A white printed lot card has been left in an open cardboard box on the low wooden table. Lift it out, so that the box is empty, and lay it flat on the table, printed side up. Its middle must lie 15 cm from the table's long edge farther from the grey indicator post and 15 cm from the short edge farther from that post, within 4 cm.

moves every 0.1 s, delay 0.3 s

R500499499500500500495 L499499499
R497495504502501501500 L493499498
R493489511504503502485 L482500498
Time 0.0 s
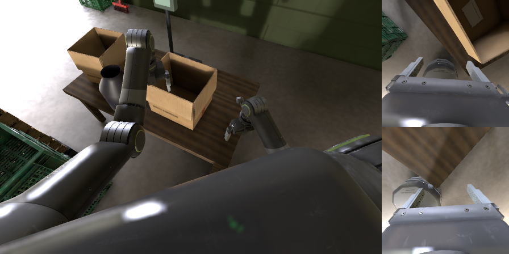C560 R557667335500600500595500531110e586630271 L465627365500600500595500531110e457597296

R487481520507506504500 L472501498501500500500
R482474528509508505485 L466501499
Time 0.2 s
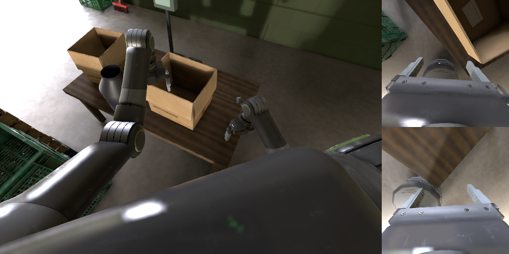C560 R557666336499600501595500530110e586630271 L464626365500600500595500531110e457597296

R480470532509510506500 L464500499501500500500
R480468534507510506491 L464500499501500500500
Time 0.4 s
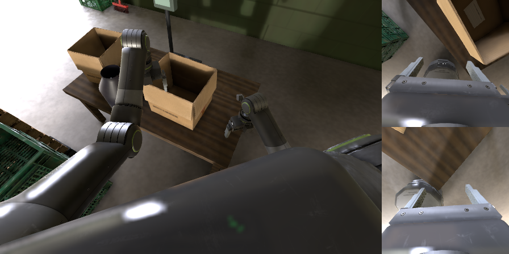C560 R554662340497600506597502526095e586630274 L458627365500600501595500531110e453598296

R479470535505511505500 L465500498
R478472536504512505494 L465500498501500501500
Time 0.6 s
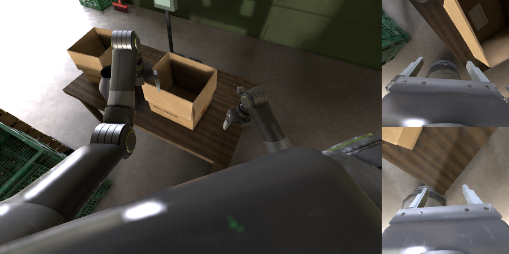C560 R550656347493599513598504519085e585629280 L450627365500600501595500531110e448599296

R477475536503513504500 L464500498
R477478537501514503497 L464500498501500500500
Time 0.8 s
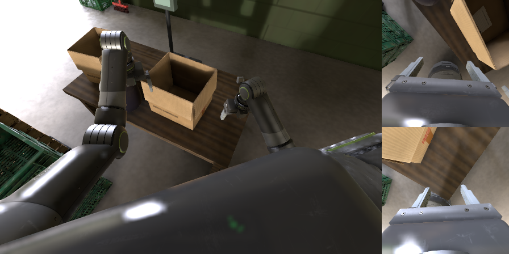C560 R546649355491598517599508511076e582627288 L442627365500600502595500531110e442599296

R477482539499515503500 L468500499501500500500
R476486540498516503500 L474501499
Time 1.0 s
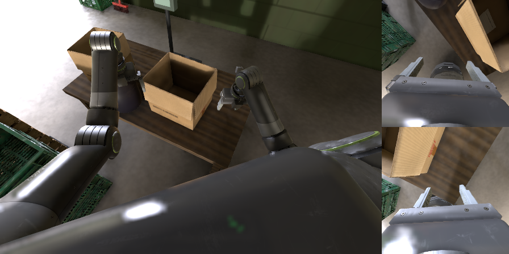C560 R542645362489597520599510504070e580626292 L437627364499600502595500531110e440600295

R476491539497517502500 L483500499
R477495538495518500500 L492499498501500500500
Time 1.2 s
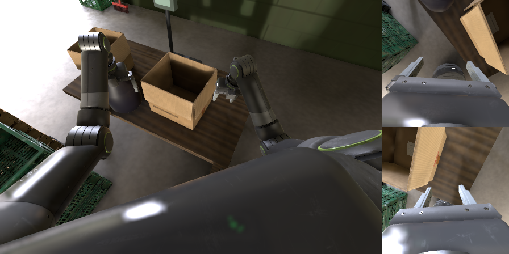C560 R536640373489597521599513490067e571622304 L427628364499600503595500531110e432599295

R480498533491517498500
R484499525488514496500
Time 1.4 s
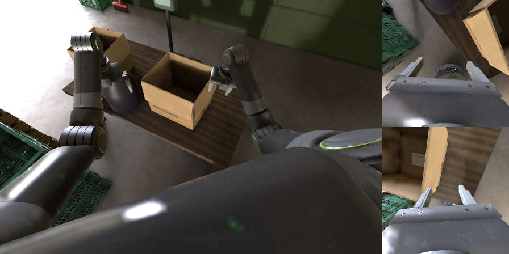C560 R532638379490597520597514480067e568620308 L424628364499600503595500531110e431599294

R489499518488510495500 L501499499
R492499511491507496500
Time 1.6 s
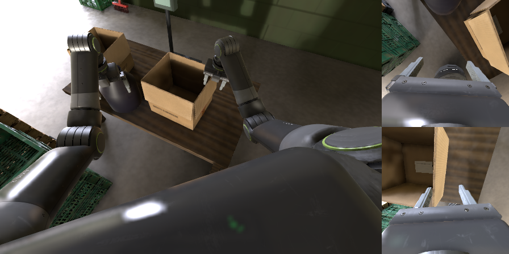C560 R527638388493598516593512466067e560615316 L423628364499600504595500531110e429599294

R496499505496504498500
R499499501
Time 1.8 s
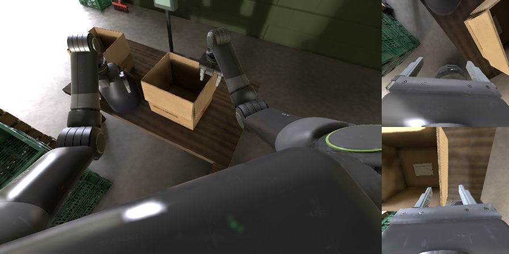C560 R524638393497600506590505456067e553608323 L423628364499600504595500531110e429599294

R500499499500500500500
hold
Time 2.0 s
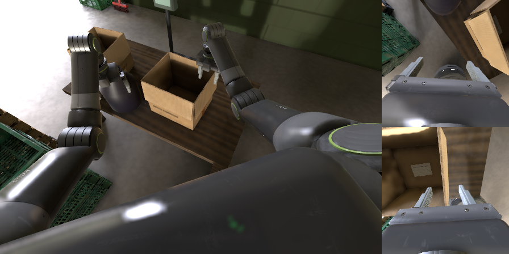C560 R523638395500600500588500452067e548602329 L423628364499600504595500531110e430599294

R500499499
hold
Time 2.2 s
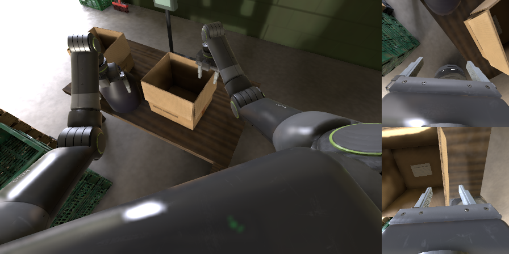C560 R523638396500600500588500452067e548601329 L423628364499600504595500531110e430599294

hold
R500498498 L499498498
hold
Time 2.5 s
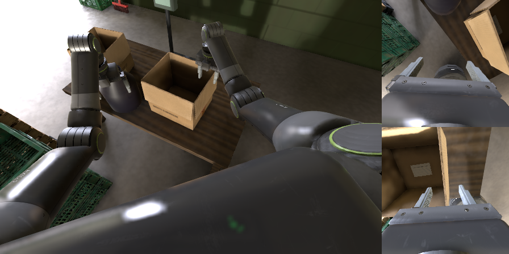C560 R523638396500600500588500452067e548601329 L423628364499600504595500531110e430599294

L500499498
R500499498
hold
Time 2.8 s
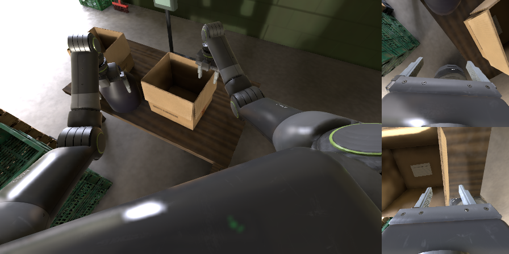C560 R523638395500600500588500452067e548601329 L423627364499600504595500531110e429599294

R500501498500500500494
R500508498
R500518498500500500485
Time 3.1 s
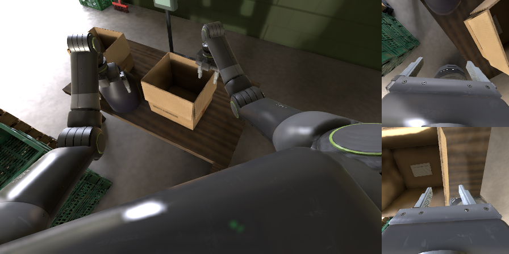C560 R523638395500600500588500452067e548602329 L423628364499600504595500531110e430599294

R499528498
R499533498500500500482
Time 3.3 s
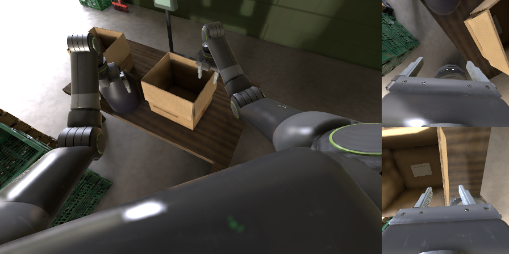C560 R523638395500600500588500452067e548602329 L423628364499600504595500531110e429599294

R499533497
R499530497501500500493
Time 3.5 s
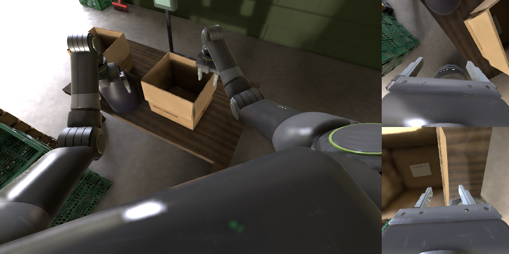C560 R523644395500600500588500452054e548604327 L423628364499600504595500531110e429599294

R500523498
R500515499
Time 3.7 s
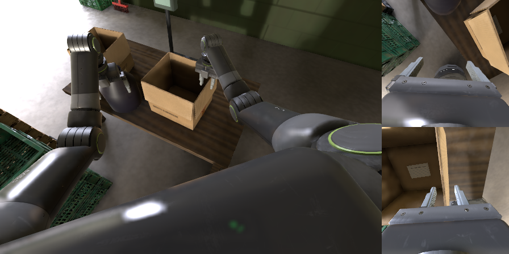C560 R522652395500600499588499452043e547605326 L423628364499600504595500531110e429599294

R500507499
hold
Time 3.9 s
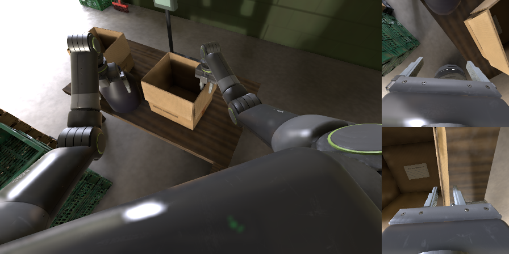C560 R522657394500600499588500452036e547606325 L423628364499600504595500531110e430599294

hold
R500498499500500500473
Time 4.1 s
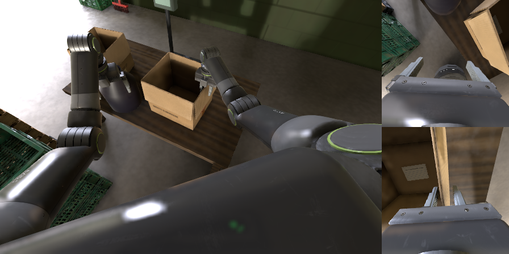C560 R522661395500600500588500452036e546606325 L423628364499600504595500531110e429599294

hold
hold
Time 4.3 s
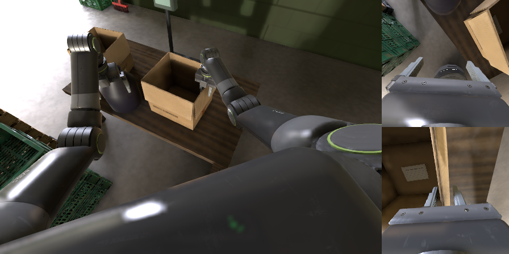C560 R522661395500600500588500452036e546606325 L423628364499600504595500531110e430599294

hold
hold
hold
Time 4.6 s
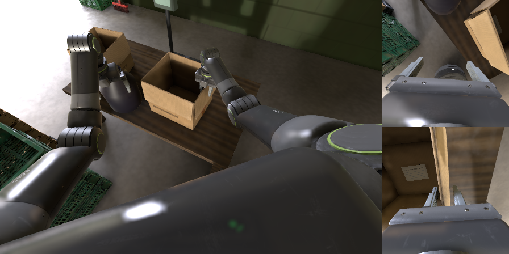C560 R522661395500600500588500452035e546606325 L423628364499600504595500531110e430599294

R501498497
R507496493
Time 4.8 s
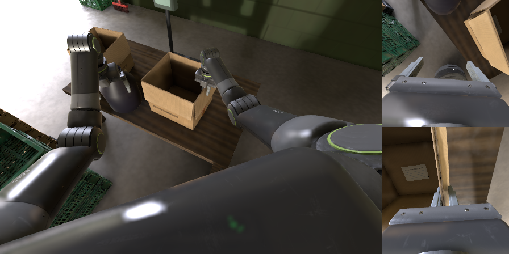C560 R522661395500600500588500452013e546606325 L423628364499600504595500531110e430599294

R515495488500501500500
R523496482501503501500
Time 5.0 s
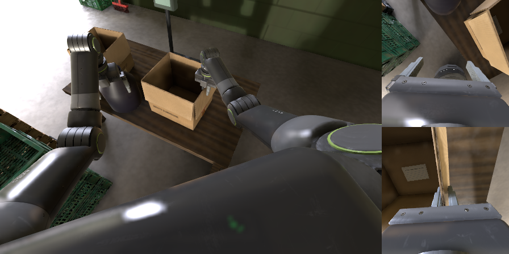C560 R522661395500600500588500452013e546606325 L423628364499600504595500531110e430599294

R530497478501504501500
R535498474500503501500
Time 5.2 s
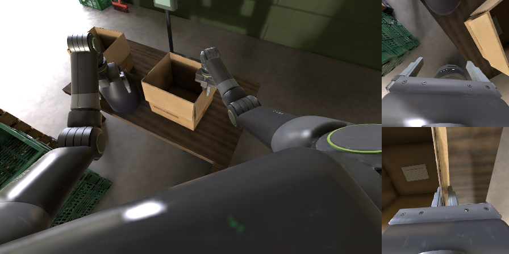C560 R525661393501600499588499452013e549609323 L423628364499600504595500531110e430599294

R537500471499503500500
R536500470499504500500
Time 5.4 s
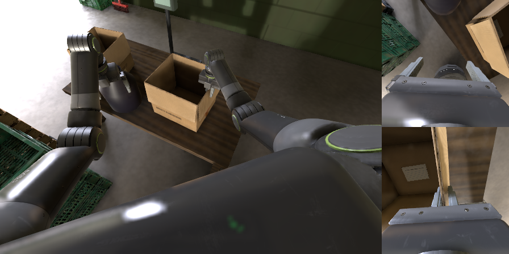C560 R530660389500600500586500449014e556614318 L423628364499600504595500531110e430599294

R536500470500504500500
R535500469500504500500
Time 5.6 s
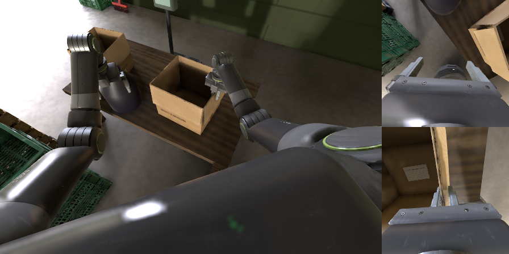C560 R536660385500600500585500448015e560616316 L423627364499600504595500531110e429599294

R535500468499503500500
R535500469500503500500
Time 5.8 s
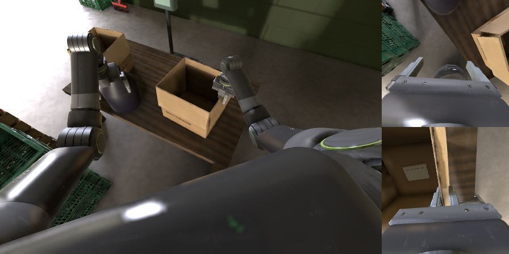C560 R546660377500600500583500445017e572620307 L423628364499600504595500531110e429599294

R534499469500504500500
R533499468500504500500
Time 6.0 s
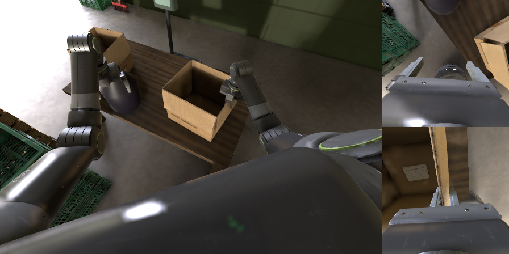C560 R552660371500600500582500443018e576621304 L423628364499600504595500531110e429599294

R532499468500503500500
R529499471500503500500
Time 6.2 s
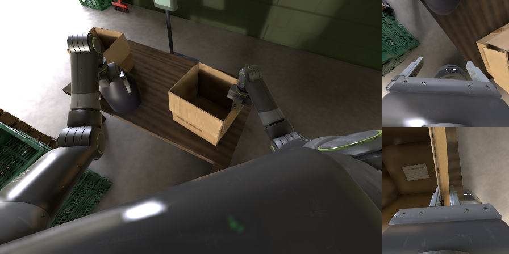C560 R559660365500600500581500441019e585622298 L423628364499600504595500531110e429599294

R524500475500503500500
R517500481
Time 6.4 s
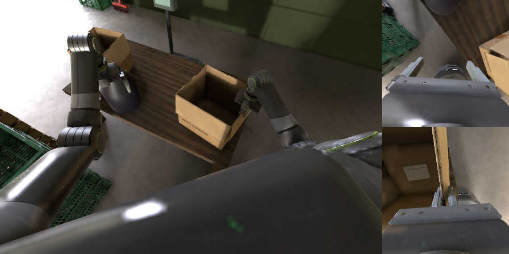C560 R569660356500600500579500438012e598619288 L423628364499600504595500531110e429599294

R512501487500501500500
R506501494
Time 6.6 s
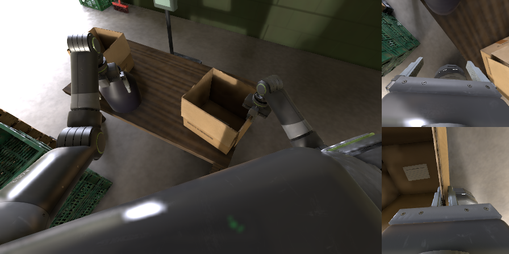C560 R573660351500600500578500437012e602618285 L423627364499600504595500531110e429599294

R502500497
hold
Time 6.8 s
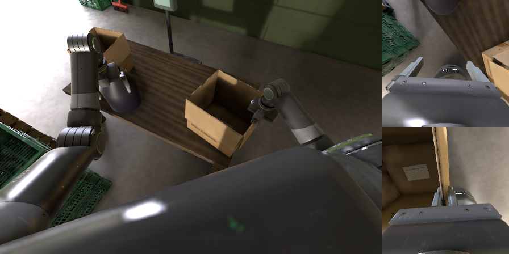C560 R577660347500600500577500436012e607616281 L423628364499600504595500531110e429599294

hold
R499500499500500500540
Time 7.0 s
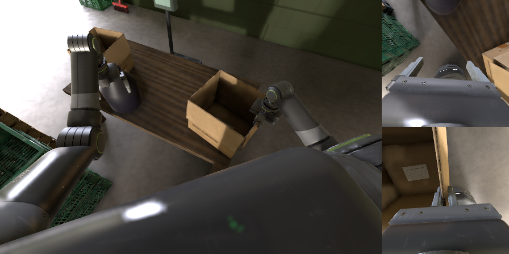C560 R579660346499600500576501435012e610614280 L423628364499600504595500531110e429599294

R500500499500500500540
R500500499500500500540
